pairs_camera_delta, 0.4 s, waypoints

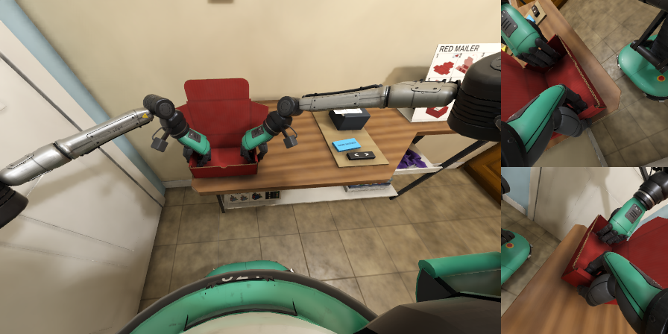R 14 -25 591, 5 58 82, -100 9 0, 4, tips 15 36 123, 20 54 124, 4 55 124, -12 56 120, -28 56 109. L -191 -11 581, -34 58 74, -94 -12 -33, 5, tips 14 -37 124, 20 -56 125, 4 -58 124, -12 -57 120, -28 -57 109. Base. Head -6 49. Camera 1327, 1 -59 -81

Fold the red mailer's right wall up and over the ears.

R: position x=+3 y=-1 z=+1 rotation rx=-0.1 ry=+0.1 rz=+0.2 grip=-4 thumb thumb_x=+3 thumb_y=+26 thumb_z=-12 index index_x=+0 index_y=-13 index_z=-6 middle middle_x=+0 middle_y=-5 middle_z=-2 ring ring_x=+0 ring_y=+0 ring_z=+0 little little_x=+0 little_y=+0 little_z=+0 | L: position x=+5 y=-1 z=+1 rotation rx=-0.2 ry=-0.6 rz=+0.6 grip=-5 thumb thumb_x=+2 thumb_y=-28 thumb_z=-12 index index_x=+0 index_y=+20 index_z=-9 middle middle_x=+0 middle_y=+2 middle_z=-1 ring ring_x=+0 ring_y=+1 ring_z=-1 little little_x=+0 little_y=-1 little_z=+0 | base forward=+28 left=-74 turn_left=-0.2
